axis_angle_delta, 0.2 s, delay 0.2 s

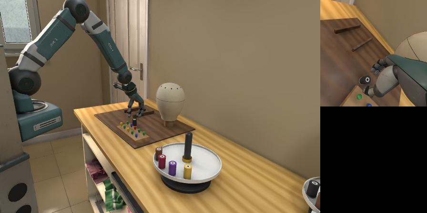R 528 -182 880, -19 8 -98, 90 -38 -20, 46, tips 15 16 125, 23 77 126, 7 78 125. Camera -417 -800 1308, 85 42 -32, 45 -89 3

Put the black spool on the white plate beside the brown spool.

position: 0.0 0.1 -0.2; rotation: -0.70 -0.53 -0.48 0.1; gripper: 4.7; thumb: 0.0 0.0 0.0; index: 0.0 0.0 0.0; middle: 0.0 0.0 0.0
